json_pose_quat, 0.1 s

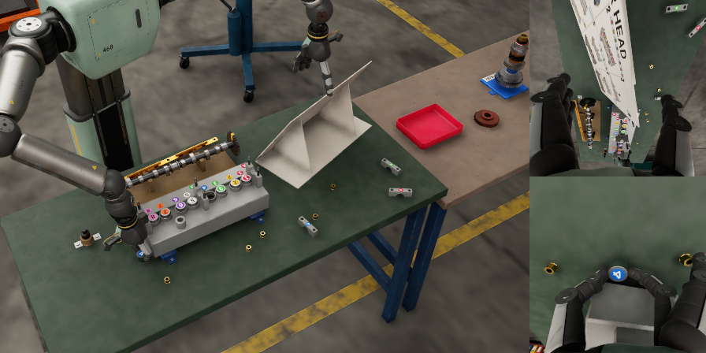R 500 -281 24, 3 10 -99, -100 -2 -3, 25, tips 0 -22 145, 23 100 131, 0 21 146, -23 100 131. L 564 392 322, 1 0 -100, 97 -24 1, 126, tips 0 76 145, 23 -74 147, 0 -74 147, -23 -74 147. Base. Camera 1505 -796 1438, -49 50 -72, 72 70 0
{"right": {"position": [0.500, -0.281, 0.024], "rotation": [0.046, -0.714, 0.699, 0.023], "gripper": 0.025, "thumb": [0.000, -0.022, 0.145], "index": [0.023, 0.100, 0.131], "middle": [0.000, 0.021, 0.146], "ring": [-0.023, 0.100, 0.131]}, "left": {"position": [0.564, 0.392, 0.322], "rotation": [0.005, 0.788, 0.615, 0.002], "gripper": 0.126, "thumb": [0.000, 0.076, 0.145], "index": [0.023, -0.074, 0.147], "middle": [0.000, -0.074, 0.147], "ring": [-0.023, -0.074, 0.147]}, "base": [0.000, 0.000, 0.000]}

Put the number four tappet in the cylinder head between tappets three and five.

{"right": {"position": [0.502, -0.282, 0.027], "rotation": [0.045, -0.723, 0.689, 0.024], "gripper": 0.009, "thumb": [0.000, -0.010, 0.140], "index": [0.023, 0.094, 0.136], "middle": [0.000, 0.002, 0.139], "ring": [-0.023, 0.094, 0.136]}}
